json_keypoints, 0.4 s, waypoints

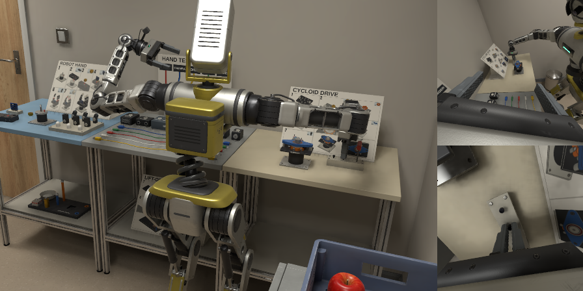R 469 -452 48, 0 0 -100, 99 -15 0, 9. L 340 291 404, 19 -94 -28, -90 -6 -43, 110. Base. Camera -1310 -551 704, 88 33 -35, 36 -93 3
{"right": {"points": [469.0, -451.3, 168.4, 454.5, -449.6, 48.4, 483.0, -453.8, 48.4]}, "left": {"points": [316.7, 404.0, 437.2, 281.3, 287.1, 376.2, 398.5, 294.9, 431.9]}, "base": [0.0, 0.0, 0.000]}

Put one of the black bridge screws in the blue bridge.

{"right": {"points": [463.5, -437.9, 191.8, 453.4, -439.6, 71.8, 473.3, -437.0, 71.7]}}
